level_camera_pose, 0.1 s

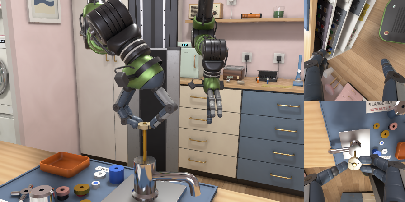R -15 198 603, 3 100 -1, -91 3 42, 23, tips 0 -22 128, 12 18 130, -12 19 130. L 213 290 1008, -2 90 -44, 3 44 90, 126, tips 0 75 145, 12 -74 147, -12 -74 147. Base. Camera 375, 0 22 97, 100 0 0
R496549401503600499409503542023t500500500i500500500m500500500 L553573502498590456503544590126t500500500i500500500m500500500 B500500500

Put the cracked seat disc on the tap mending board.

R495539401503600499409503542008t500502499i500497499m500497499
